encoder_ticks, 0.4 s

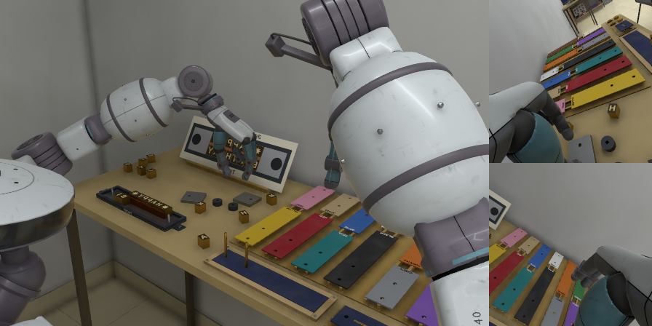R joints 163 62 -61 109 -88 110 -133, 651 -320 287, 0 0 -100, 100 0 0, 119, tips 21 -14 152, 30 130 154, 6 130 155. L joints 140 40 -67 85 108 -80 -26, 861 108 82, 1 -4 -100, -27 96 -4, 17, tips 21 -32 153, 23 -85 155, 8 -54 93. Torso joints 79. Base. Camera 24 -617 562, 71 59 -38, 64 -77 1
3903,2750,1349,3292,1042,3299,530,119,21,-14,152,30,130,154,6,130,155,3639,2502,1289,3015,3280,1132,1754,17,21,-32,153,23,-85,155,8,-54,93,79,0,0,2048

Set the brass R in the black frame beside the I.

3903,2750,1350,3292,1043,3298,531,119,21,-14,152,30,130,154,6,130,155,3636,2322,1298,2746,3339,1006,1433,18,22,-32,153,23,-84,155,8,-54,93,79,0,0,2048
